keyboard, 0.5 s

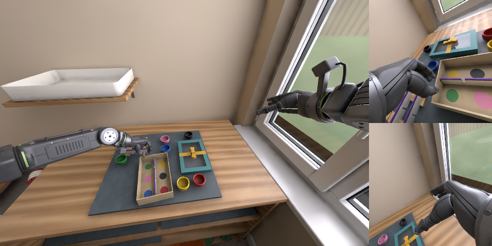R 238 168 321, -57 59 57, 70 0 71, 81, tips 13 -10 103, 18 89 104, 3 90 105, -11 90 102, -24 88 86. L -186 466 402, 21 98 -6, -65 9 -76, 19, tips 13 -24 105, 20 -55 106, 6 -55 105, -8 -34 56, -18 -33 50. Base. Camera 553, 0 58 81, 100 0 0

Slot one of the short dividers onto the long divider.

L> a29 f4 w45 k4 q19 l6 x1
